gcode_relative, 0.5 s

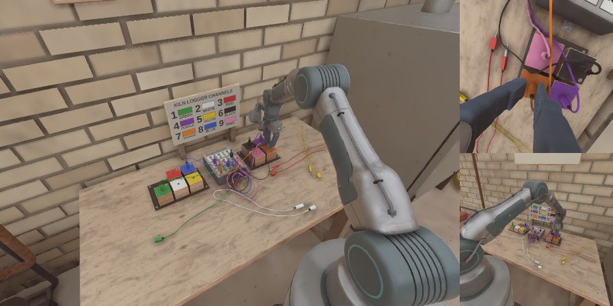R 686 -284 96, 4 -1 -100, 100 0 4, 19. Base. Camera 45 324 760, 66 -40 -64, -54 -84 -3

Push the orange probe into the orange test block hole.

G91 G1 X2.0 Y1.0 Z35.2
